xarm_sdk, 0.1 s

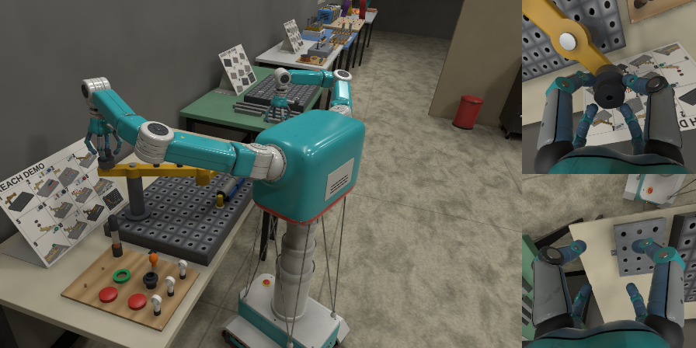R 395 -315 180, 0 1 -100, 54 84 1, 80, tips 0 -47 123, 47 0 123, 0 47 123, -47 0 123. L 493 530 263, 1 0 -100, -74 67 -1, 51, tips 0 33 124, 32 0 123, 0 -32 123, -32 0 123. Base. Camera -593 1094 868, 52 -69 -50, -77 -63 7
right.set_servo_cartesian([395.0, -314.8, 180.2, 179.6, 0.1, 147.2])
right.set_gripper_position(542)
right.move_thumb(0.0, -46.7, 123.3)
right.move_index(46.9, 0.0, 122.7)
right.move_middle(0.0, 47.1, 122.9)
right.move_ring(-47.2, 0.0, 123.0)
left.set_servo_cartesian([493.4, 529.7, 262.7, -179.6, 0.7, -132.1])
left.set_gripper_position(345)
left.move_thumb(0.0, 32.6, 123.6)
left.move_index(32.1, 0.0, 123.3)
left.move_middle(0.0, -32.1, 123.0)
left.move_ring(-32.0, 0.0, 123.2)
base.move(0.0, 0.0, 0.0)

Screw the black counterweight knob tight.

right.set_servo_cartesian([395.1, -315.0, 179.9, 179.6, 0.0, 147.2])
right.set_gripper_position(541)
right.move_index(47.4, 0.0, 122.6)
right.move_middle(0.0, 47.0, 122.8)
right.move_ring(-47.3, 0.0, 122.9)
left.set_servo_cartesian([493.3, 529.9, 262.8, -179.5, 0.2, -110.1])
left.set_gripper_position(350)
left.move_thumb(0.0, 32.7, 123.6)
left.move_index(31.9, 0.0, 123.2)
left.move_ring(-31.7, 0.0, 123.1)
